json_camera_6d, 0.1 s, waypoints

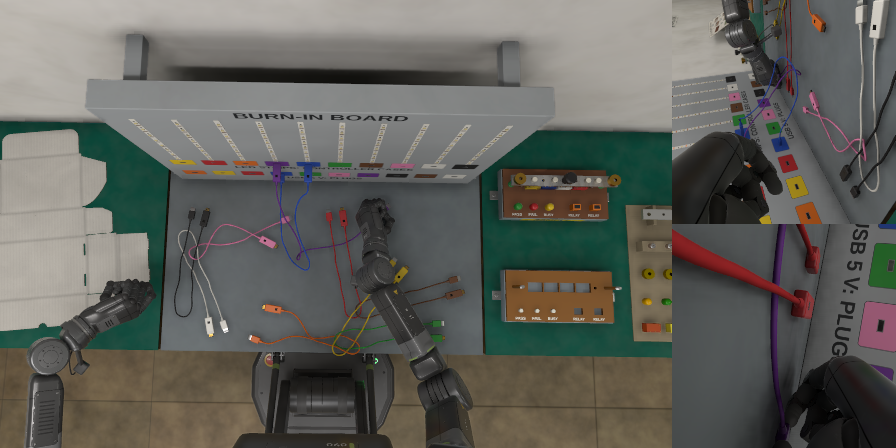R 128 -40 1289, 59 -47 66, -68 -73 8, 4, tips 17 33 106, 18 60 107, 6 43 72, -10 40 63, -21 39 57. L -453 125 1102, 1 -73 68, -100 -1 0, 16, tips 17 -25 106, 17 -69 108, 6 -43 74, -10 -40 66, -21 -39 60. Base. Camera 1275, 1 -13 -99
{"right": {"position": [0.128, -0.040, 1.289], "rotation": [-0.442, 0.496, 0.747, -0.676, -0.732, 0.085], "gripper": 0.004, "thumb": [0.017, 0.033, 0.106], "index": [0.018, 0.060, 0.107], "middle": [0.006, 0.043, 0.072], "ring": [-0.010, 0.040, 0.063], "little": [-0.021, 0.039, 0.057]}, "left": {"position": [-0.453, 0.125, 1.102], "rotation": [-0.012, 0.684, 0.730, -1.000, -0.013, -0.005], "gripper": 0.016, "thumb": [0.017, -0.025, 0.106], "index": [0.017, -0.069, 0.108], "middle": [0.006, -0.043, 0.074], "ring": [-0.010, -0.040, 0.066], "little": [-0.021, -0.039, 0.060]}, "base": [0.000, 0.000, 0.000]}

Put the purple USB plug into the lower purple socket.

{"right": {"position": [0.129, -0.036, 1.285], "rotation": [-0.442, 0.501, 0.744, -0.675, -0.732, 0.093], "gripper": 0.000, "thumb": [0.019, 0.046, 0.099], "index": [0.021, 0.045, 0.100], "middle": [0.006, 0.043, 0.067], "ring": [-0.010, 0.040, 0.059], "little": [-0.021, 0.040, 0.054]}, "left": {"position": [-0.453, 0.124, 1.102], "rotation": [-0.012, 0.684, 0.729, -1.000, -0.012, -0.004], "gripper": 0.016, "thumb": [0.017, -0.024, 0.107], "index": [0.017, -0.069, 0.108], "middle": [0.006, -0.043, 0.074], "ring": [-0.010, -0.040, 0.066], "little": [-0.021, -0.039, 0.060]}, "base": [0.000, 0.000, 0.000]}
